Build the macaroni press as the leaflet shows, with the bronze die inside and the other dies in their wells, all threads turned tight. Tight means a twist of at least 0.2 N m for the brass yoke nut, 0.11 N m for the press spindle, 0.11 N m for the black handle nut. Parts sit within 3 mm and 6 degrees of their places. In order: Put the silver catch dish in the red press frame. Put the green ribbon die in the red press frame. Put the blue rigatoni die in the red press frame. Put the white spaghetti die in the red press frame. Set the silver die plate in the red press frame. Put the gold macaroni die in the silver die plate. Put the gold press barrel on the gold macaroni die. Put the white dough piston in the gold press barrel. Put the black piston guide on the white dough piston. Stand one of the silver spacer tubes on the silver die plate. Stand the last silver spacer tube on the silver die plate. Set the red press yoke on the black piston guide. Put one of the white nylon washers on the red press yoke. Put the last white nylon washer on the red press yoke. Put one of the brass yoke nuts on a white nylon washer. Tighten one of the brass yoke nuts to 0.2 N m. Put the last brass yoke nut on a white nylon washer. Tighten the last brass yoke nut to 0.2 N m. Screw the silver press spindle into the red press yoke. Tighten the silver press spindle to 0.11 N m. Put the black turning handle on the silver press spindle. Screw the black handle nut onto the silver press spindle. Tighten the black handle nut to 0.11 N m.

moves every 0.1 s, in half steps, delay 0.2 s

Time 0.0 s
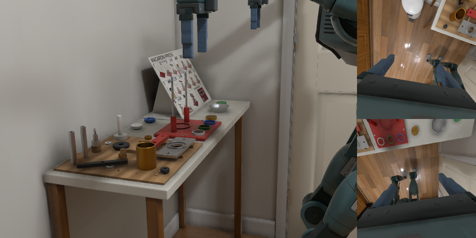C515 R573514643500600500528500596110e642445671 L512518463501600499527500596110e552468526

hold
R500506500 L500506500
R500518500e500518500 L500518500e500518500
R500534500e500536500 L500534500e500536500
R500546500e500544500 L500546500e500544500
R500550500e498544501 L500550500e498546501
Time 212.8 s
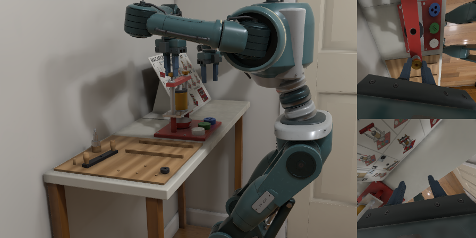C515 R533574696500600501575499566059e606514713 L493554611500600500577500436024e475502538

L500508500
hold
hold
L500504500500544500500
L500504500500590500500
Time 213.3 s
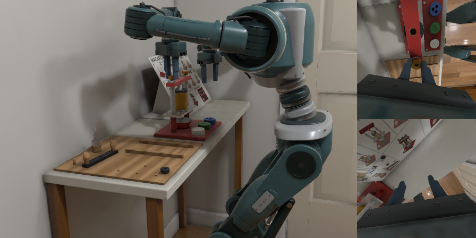C515 R533574696500600501575499566059e606514713 L493555611499600500577500436024e475503538

L498504501500606500500
L498504501500606500500
L498504501500608500500
L499504503500608500500
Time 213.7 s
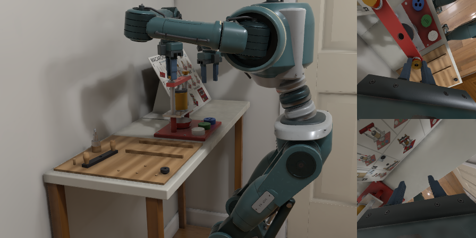C515 R533574696500600501575499566059e606514713 L493555611500600500524500403024e475505538

L501504502500606500500
L501504502500606500500
L501504502500606500500
L501504502500606500500
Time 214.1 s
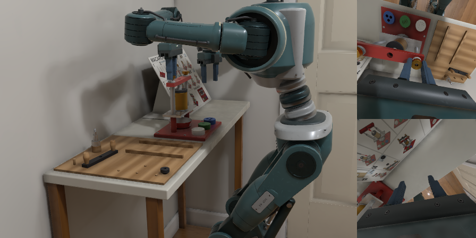C515 R533574696500600501575499566059e606514713 L493555611499600499446499416024e475508539

L501504502500608500500
L501504502500608500500
L503504501500608500500
L503504501500606500500e499502498
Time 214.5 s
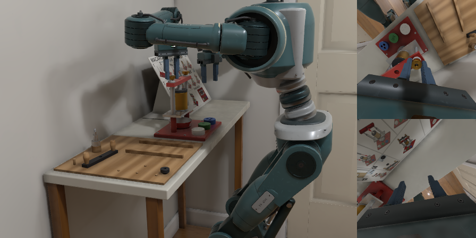C515 R533574696500600501575499566059e606514713 L493555611499600499402499481024e474510540

L503504501500608500500
L503504501500608500500
L503504501500608500500
L503504501500606500500
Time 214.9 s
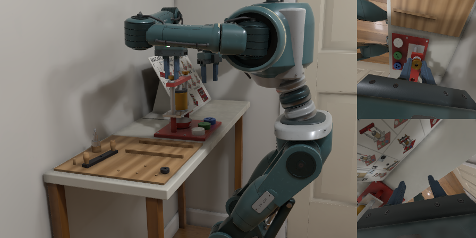C515 R533574696500600501575499566059e606514713 L493556611498600499419499558024e474510540

L503504501500608500500
L502504499500608500500
L502504499500608500500
L502504499500606500500
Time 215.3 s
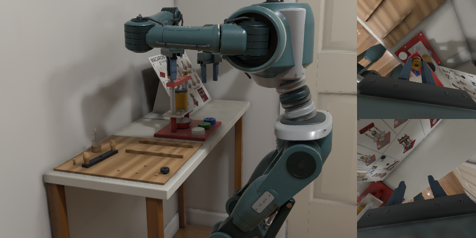C515 R533574696500600501575499566059e606514713 L493556611498600500486500599024e474512539

L502504499500608500500
L502504499500608500500
L501504497500606500500
L501504497500610500500
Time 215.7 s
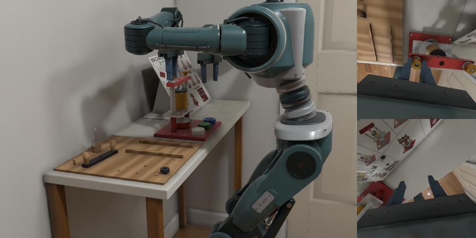C515 R533574696500600501575499566059e606514713 L493556611498600500562501579024e474514539

L501504497500610500500
L499504498500600500500
L499504498498562501500
L499504498498522501500
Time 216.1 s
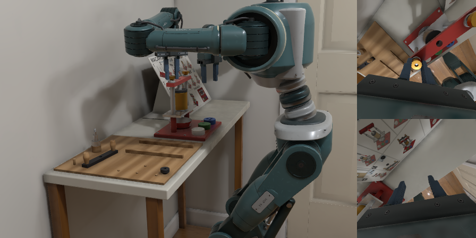C515 R533574696500600501575499566059e606514713 L493556611499600501600501510024e474515539

hold
hold
L499504498500454500510e500494500
Re500498500 L499504498500408500500
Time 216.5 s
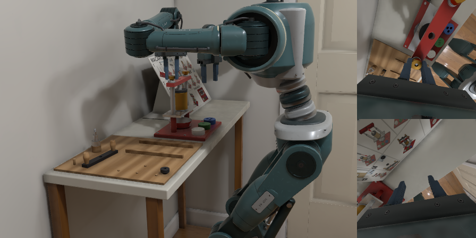C515 R533574696500600501575499566059e606514713 L493556611499600500600501492024e474515539

L500502500500392500500
L500500500500392500500
L500498500500392500500e501488502
L500500500500390500500
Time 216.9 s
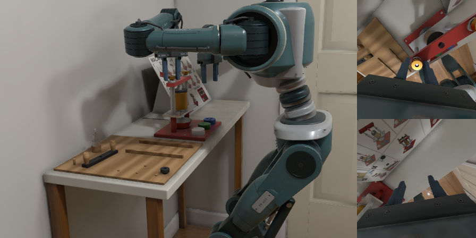C515 R533574696500600501575499566059e606514713 L493556611499600500584501554034e474514539

L500500500500392500500
L500500500500392500500
L500498500500392500500
L502500499500392500500
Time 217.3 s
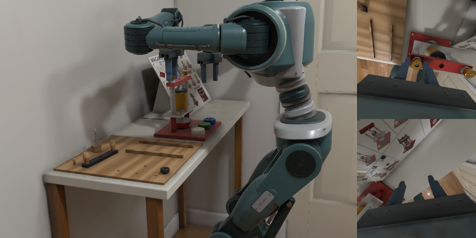C515 R533574696500600501575499566059e606514713 L493556611498600500517501599034e474512539

L502500499500390500500
L500500500502392499500
L501500502502392499500
L500500500500392500500e501486497
